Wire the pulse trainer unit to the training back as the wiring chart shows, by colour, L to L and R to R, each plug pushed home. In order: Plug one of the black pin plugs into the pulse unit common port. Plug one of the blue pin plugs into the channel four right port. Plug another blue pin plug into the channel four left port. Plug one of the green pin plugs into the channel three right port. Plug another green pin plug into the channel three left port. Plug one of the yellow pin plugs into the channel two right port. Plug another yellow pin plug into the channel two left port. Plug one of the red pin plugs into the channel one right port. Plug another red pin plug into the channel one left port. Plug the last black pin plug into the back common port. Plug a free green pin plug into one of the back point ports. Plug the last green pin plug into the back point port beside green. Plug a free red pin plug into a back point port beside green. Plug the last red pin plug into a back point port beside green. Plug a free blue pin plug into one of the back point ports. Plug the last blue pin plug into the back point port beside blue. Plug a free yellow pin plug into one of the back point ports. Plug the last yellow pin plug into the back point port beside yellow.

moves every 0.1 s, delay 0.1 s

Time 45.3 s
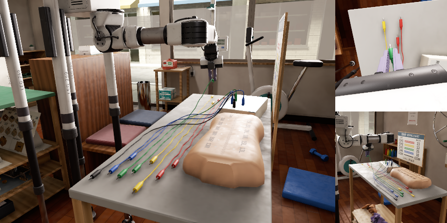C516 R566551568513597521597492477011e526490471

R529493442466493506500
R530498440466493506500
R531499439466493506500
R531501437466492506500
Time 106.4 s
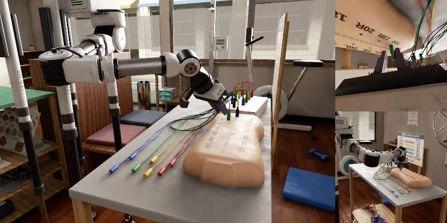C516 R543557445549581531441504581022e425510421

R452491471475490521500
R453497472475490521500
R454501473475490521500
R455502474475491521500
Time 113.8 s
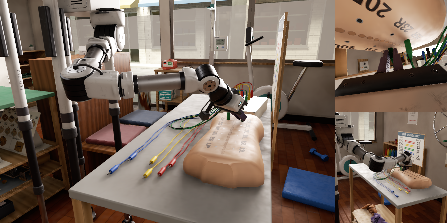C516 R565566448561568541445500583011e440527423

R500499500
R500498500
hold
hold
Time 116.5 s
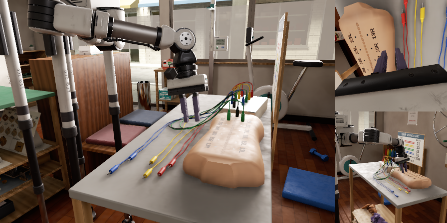C516 R515559416507595469404516525023e424480421

R459528476473485514500
R462532477475486513500
R469529482481489510500
R477522487488493506500
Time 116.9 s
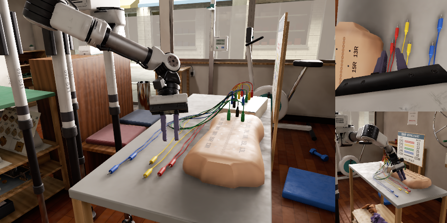C516 R498571406500579438400502502023e424479422

R488512494494497503500
R495505498
hold
hold
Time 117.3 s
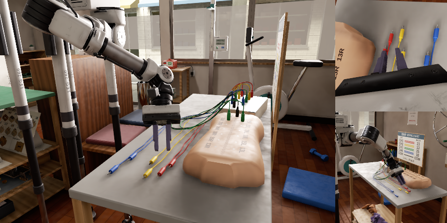C516 R496573405500577436400500500023e423480422

hold
R500502489500500500504
R500505478
R499509469
R499512468500501500500
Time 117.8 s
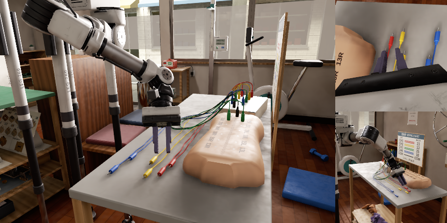C516 R496574400500577436400500500023e422481422

R499515475
R500516485
R500513494
R500510499
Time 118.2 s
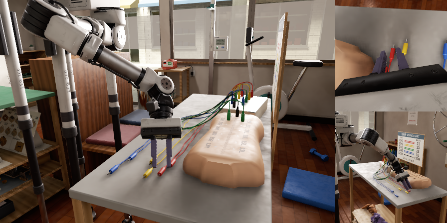C516 R496580391499577436400500501027e422486421

R500505500
hold
hold
R500501500500500500474
hold
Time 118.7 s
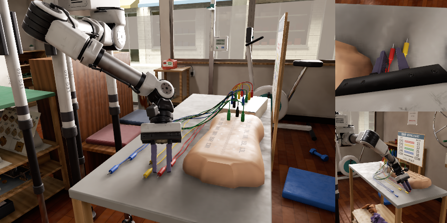C516 R496582391499576435400500501027e422486421

hold
hold
hold
hold
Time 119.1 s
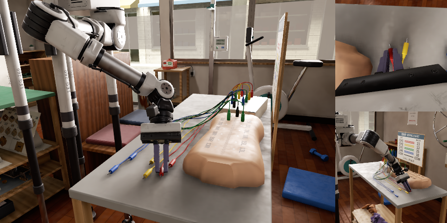C516 R496582391499576436400500501011e422486421

hold
hold
R503488501504502498500e498488502
R506474504508504496500e493478505
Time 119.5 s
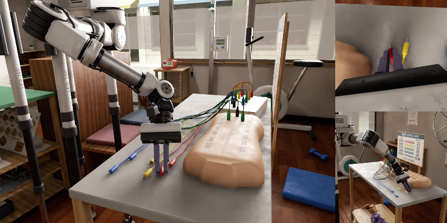C516 R496581391499578437400501502011e422485421

R509457508515508492500e485470509
R513450513522512488500
R521451520526514486500
R529462527527515485500
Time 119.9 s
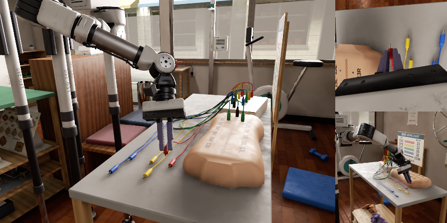C516 R503561398506593463403514521011e416475425

R535475532528515485500
R536485534528515484500
R537493536528515484500
R537496537528515484500
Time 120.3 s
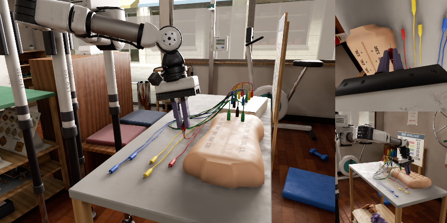C516 R515555409520598493413521544011e415482423

R538498537528515485500
R537498537528515485500
R538499538528515484500
R540500539527515484500
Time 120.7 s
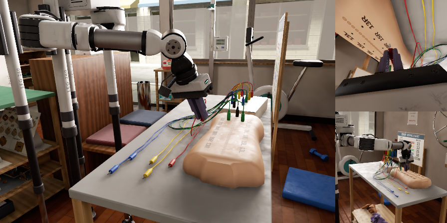C516 R532555426545586526431515571011e417497422

R543503540526514484500
R543506539525513486500
R536510531519510489500
R527512521512506493500
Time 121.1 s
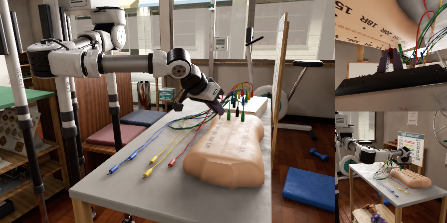C516 R547557439562568539444503583011e420514423

R514509511e507518502
R505504504
hold
hold
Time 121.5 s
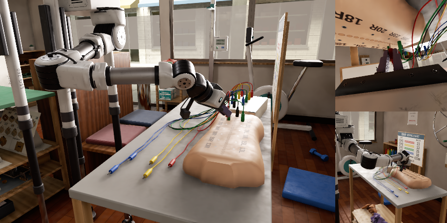C516 R550560442565564541446501584011e422519423

hold
R499505499502501498500
R499509499503502497500
R499509499
R499506500501500499500
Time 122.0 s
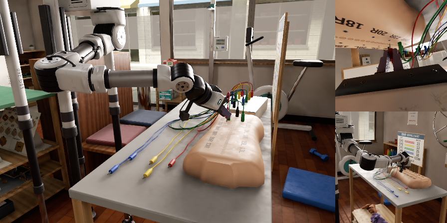C516 R550562441567561541448500585011e421522425

R500504500
R500505500
R500508500
R500512500
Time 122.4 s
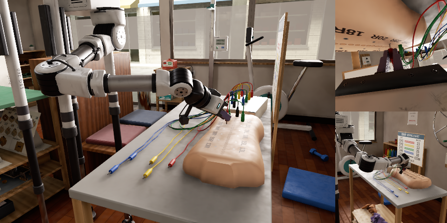C516 R550564442567561542447500585011e421524425

R500513499
R500513499
hold
hold
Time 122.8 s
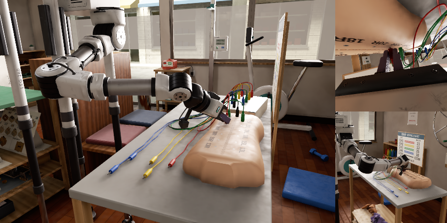C516 R550566442568559542447500585011e421526426

R500503500
R500500500
R500499500
hold
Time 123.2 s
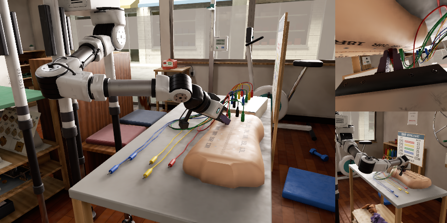C516 R550566442568560542447500585011e421525426

hold
R500499499500500500511
hold
hold
hold
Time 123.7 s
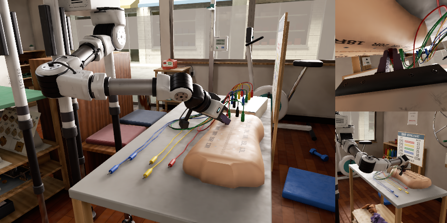C516 R550566442567561542447500585011e421525426

hold
hold
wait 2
R493491496499499500500
R485482491496498501500
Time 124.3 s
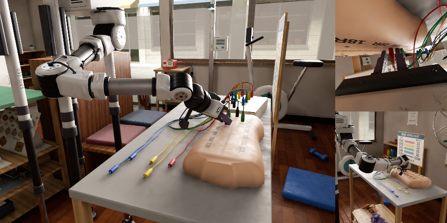C516 R549565441567561542447500585022e420524426

R477477486488494505500
R473480484480489509500e494456491
R471485484475486512500e498450491
R470490483474485513500
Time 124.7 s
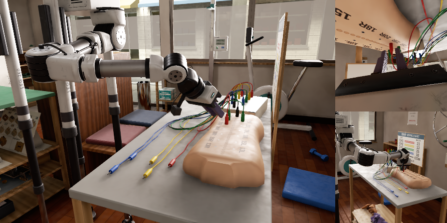C516 R539557435556576533436513576022e417509423

R470494484474484513500
R471497485474484513500
R472500486474485512500
R472502486473485512500
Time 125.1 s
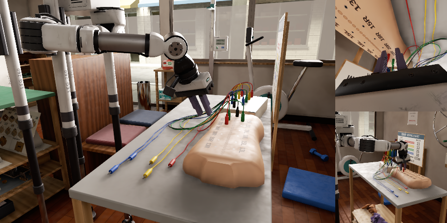C516 R527555429535593512419524553022e417490422

R472505486473485512500
R474506487474485513500
R474510487474485513500
R475513487474485512500
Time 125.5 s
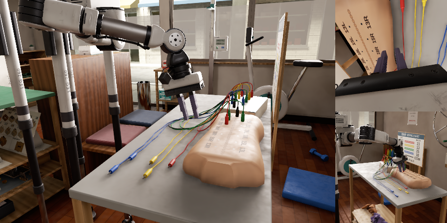C516 R517558424519597483406523526022e419476423

R474517488474485512500
R476520489474485512500
R478524489474485512500
R480526490476486511500
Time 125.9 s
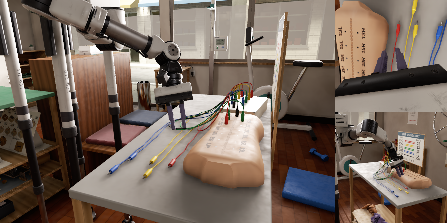C516 R507565419510587452401511499022e425471423

R483524492481489509500
R487519494487493506500
R492511497
R497504499498499501500
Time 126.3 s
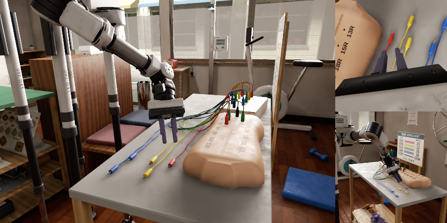C516 R501573416509577437401500486022e430476421

hold
hold
R502502490500500500509
R503505479500501500500
R504509470
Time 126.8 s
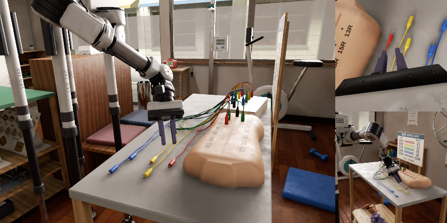C516 R502574413509577436401500486022e430476421

R505512469500501500500e501505499
R504514476
R502515486
R501513494
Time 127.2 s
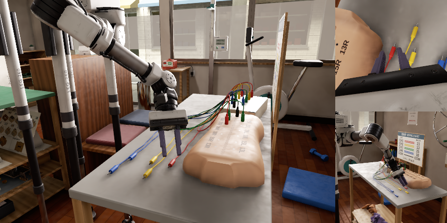C516 R503578403508577436401500488031e430479420

R500510498
R500505500
R500502500
hold
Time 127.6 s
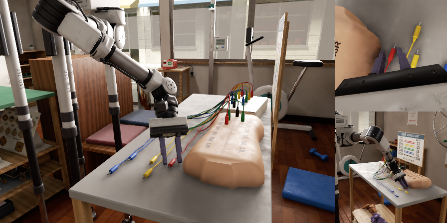C516 R503582402508577436401500487031e431481420

R500500500500500500469
hold
hold
hold
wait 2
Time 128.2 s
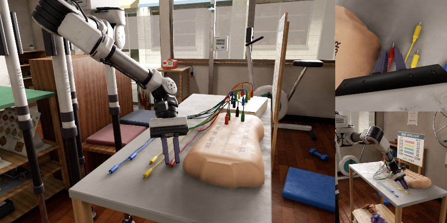C516 R503582402508577436401500487011e431481420

hold
hold
R502487501504502498500
R505473502509505496500
R509458504516510493500
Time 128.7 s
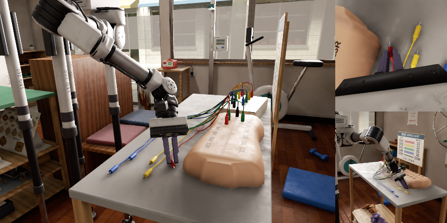C516 R504579402508578439401502489011e428478421

R514452508523514490500e475477511
R522453512527517487500e475495507
R529461516528517486500e484508502
R535474520528517487500
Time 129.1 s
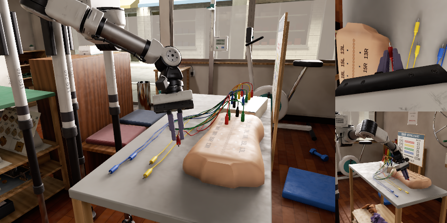C516 R510561406512592464402517512011e420474424

R538483523529516487500
R540490524529516487500
R540495524528517486500e509528493
R541498524528517486500e509529494
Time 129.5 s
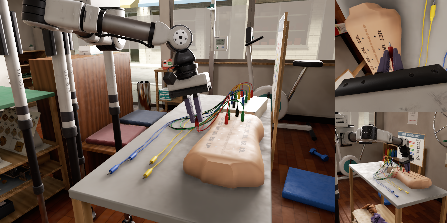C516 R526554415525597498412524541011e423483421

R541498525528517486500e508534495
R542499526528516486500e510541495
R544500527528516487500e511544497
R546503528528516487500e514546499
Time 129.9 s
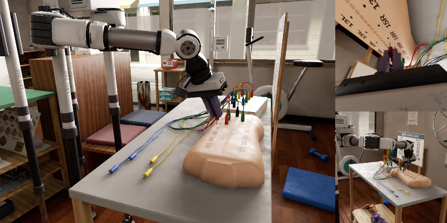C516 R542554425545586525429518568011e427498419

R545507528526516488500e513548502
R538510524520512490500e513538503
R527512518512507493500e512527503
R515509510505504497500e507515502
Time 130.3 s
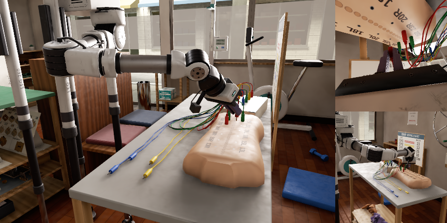C516 R559557435563567540445502583011e433513420

Re502507501
R500500500500500500500
hold
hold
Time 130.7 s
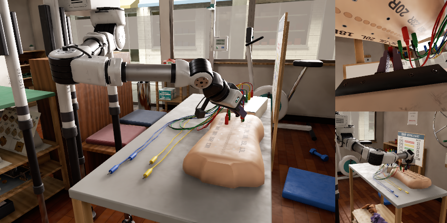C516 R561559437565565540447501585011e434515420

hold
R499504500
R498508500501501500500
R499508500
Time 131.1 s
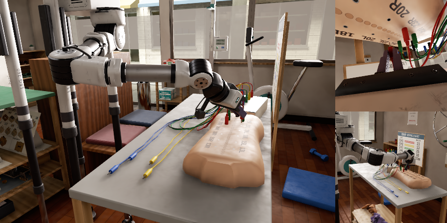C516 R561560437565564540447500585011e433516421

R500506500
R500504500
R500505500
R500507500
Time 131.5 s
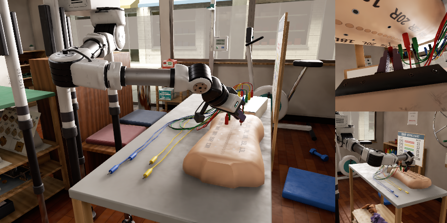C516 R561562437566564540447500585011e433517421

R499511501
R499514501
R499514501
hold
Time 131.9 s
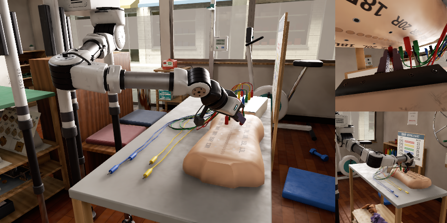C516 R561565437567563540448501585011e433520422

hold
R500504500
R500500500
R499499500
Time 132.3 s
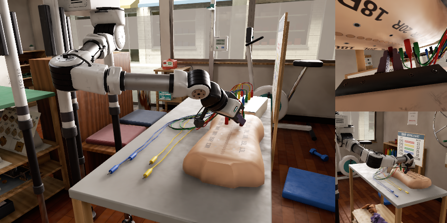C516 R561565437566563540448500585011e433519421

hold
hold
R499499500500500501511
hold
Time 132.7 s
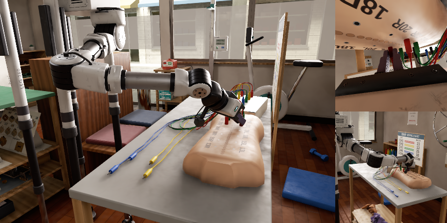C516 R561565437565564540448500585011e433518421

hold
R499499500500499500500
hold
hold
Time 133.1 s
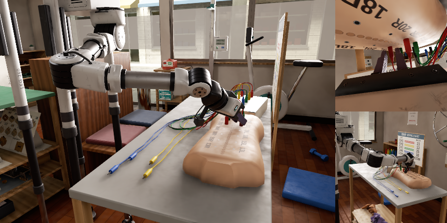C516 R561565437565564541447500585022e433518421

hold
hold
R492490495499500501500
R481480489496499503500
R463474482489496508500
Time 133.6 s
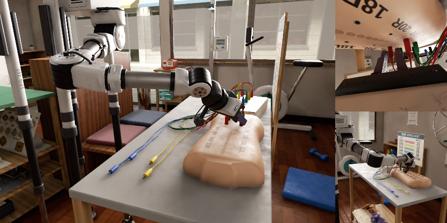C516 R559563436564565540447500585022e431515421

R448476480482493515500
R439484479477492520500
R436492480474491522500
R436498482473490523500e486441508
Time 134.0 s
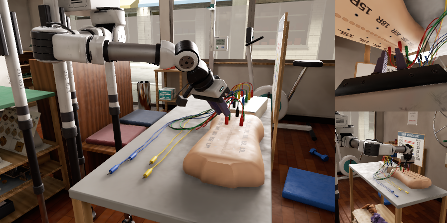C516 R538554428546585526439509579022e422490421

R438500483473490523500e490444511
R440502484474490523500
R440503484474490523500e496459512
R441505484473490523500e493484507
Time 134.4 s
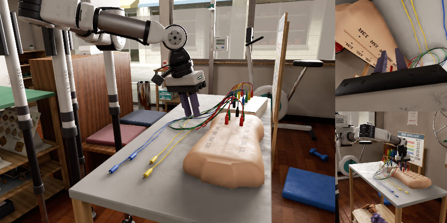C516 R511554421512599491424514563022e418470425

R441510484473490523500e493496503
R441517484473490523500e496506500
R442523484473490522500e500507498
R444531485474491521500e501522494
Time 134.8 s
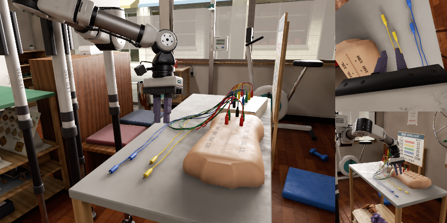C516 R490559415488591460413510549022e415471426

R447534486476492520500e502527491
R458531490482494515500
R470523493488496510500
R484513497
